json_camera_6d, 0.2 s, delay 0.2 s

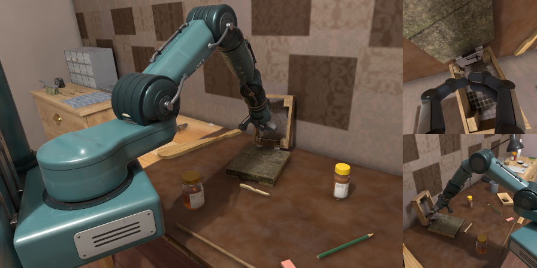R 216 -18 994, 35 55 76, -65 -43 62, 1, tips 0 -10 108, 10 4 108, -10 6 109. Camera 515, -8 -91 -40
{"arm": {"position": [0.216, -0.018, 0.994], "rotation": [-0.671, 0.710, -0.211, -0.655, -0.435, 0.619], "gripper": 0.001, "thumb": [0.000, -0.010, 0.108], "index": [0.010, 0.004, 0.108], "middle": [-0.010, 0.006, 0.109]}}

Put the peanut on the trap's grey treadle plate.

{"arm": {"position": [0.230, -0.024, 1.020], "rotation": [-0.658, 0.720, -0.221, -0.671, -0.426, 0.607], "gripper": 0.000, "thumb": [0.000, -0.010, 0.107], "index": [0.010, 0.004, 0.108], "middle": [-0.010, 0.005, 0.108]}}
